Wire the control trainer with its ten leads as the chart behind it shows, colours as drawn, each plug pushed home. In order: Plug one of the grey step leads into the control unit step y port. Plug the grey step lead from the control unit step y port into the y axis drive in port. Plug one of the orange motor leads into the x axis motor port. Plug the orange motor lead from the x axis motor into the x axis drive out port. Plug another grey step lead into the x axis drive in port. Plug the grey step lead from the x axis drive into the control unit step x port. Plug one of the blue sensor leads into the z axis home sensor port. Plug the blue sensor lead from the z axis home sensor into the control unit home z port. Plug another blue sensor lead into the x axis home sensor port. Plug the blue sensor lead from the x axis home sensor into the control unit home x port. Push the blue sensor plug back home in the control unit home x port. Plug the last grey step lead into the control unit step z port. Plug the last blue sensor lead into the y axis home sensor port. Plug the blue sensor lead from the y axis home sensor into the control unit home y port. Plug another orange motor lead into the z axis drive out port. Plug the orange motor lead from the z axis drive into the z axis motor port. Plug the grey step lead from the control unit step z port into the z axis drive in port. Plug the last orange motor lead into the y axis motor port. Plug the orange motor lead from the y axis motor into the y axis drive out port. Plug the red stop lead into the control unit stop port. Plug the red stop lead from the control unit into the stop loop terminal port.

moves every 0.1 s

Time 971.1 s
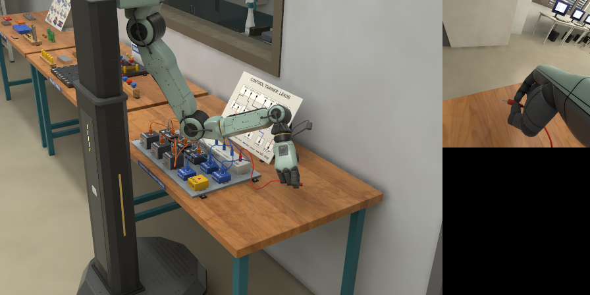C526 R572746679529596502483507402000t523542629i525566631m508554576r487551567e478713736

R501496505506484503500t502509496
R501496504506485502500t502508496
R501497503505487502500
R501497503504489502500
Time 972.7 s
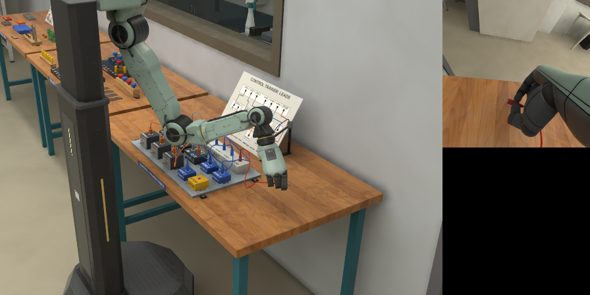C526 R555744671520596521513518403000t523542629i525566631m508554576r487551567e461713722

B446500501
B448500501
B454500501
B463500501
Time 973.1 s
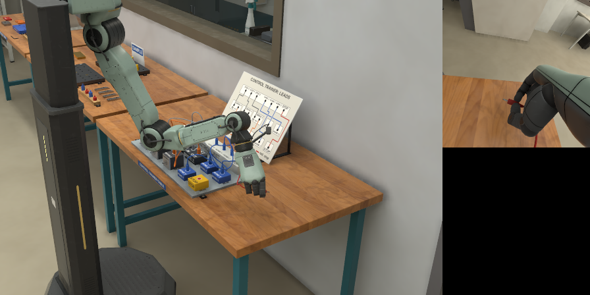C526 R536743659520596521513518403000t523542629i525566631m508554576r487551567e442713710

B473500500
B485500500
hold
hold
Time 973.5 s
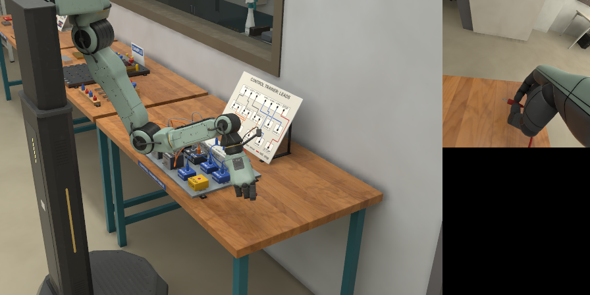C526 R529743655520596521513519403000t523542629i525566631m508554576r487551567e435713705

hold
hold
hold
hold
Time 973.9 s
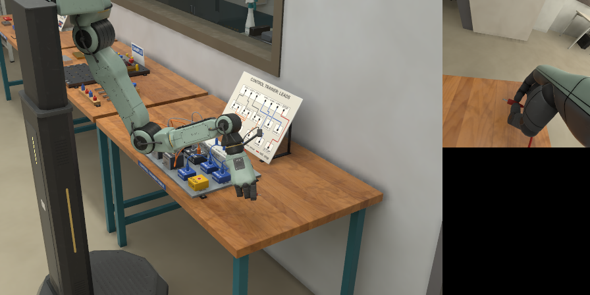C526 R530744656520596521513518403000t523542629i525566631m508554576r487551567e435713706

hold
R500496501
R498490501499499500500
R497484503498497500500
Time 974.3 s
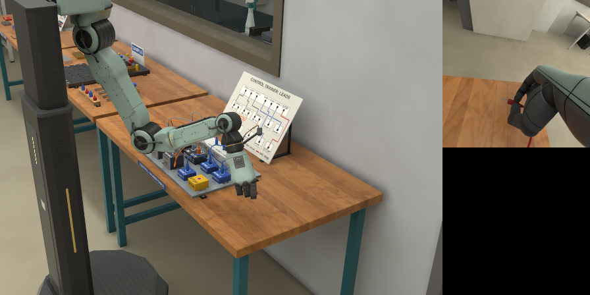C526 R529742656520596520514518403000t523542629i525566631m508554576r487551567e435713706

R496480505497495500500
R494477507495493499500
R493477509493490499500
R492480510491488499500
